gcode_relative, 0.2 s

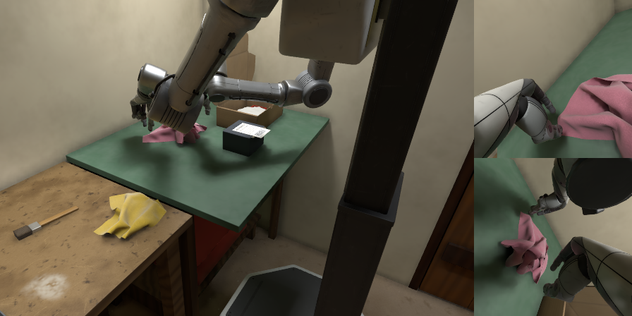R 519 -175 913, 1 -46 -89, 100 0 1, 17, tips 15 28 134, 17 74 136, 7 47 80, -11 43 71. L 677 -52 863, 1 0 -100, -94 34 -1, 15, tips 15 -29 134, 16 -73 136, 7 -47 80, -11 -43 71. Base. Camera -127 728 1350, 41 -76 -50, -87 -49 3

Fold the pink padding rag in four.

T1 G91 G1 X25.2 Y-7.1 Z-21.6 A-2.4 B0.5 C-0.1 S16.6
T2 G91 G1 X2.0 Y-1.5 Z-6.4 A0.1 B0.2 C0.0 S14.6
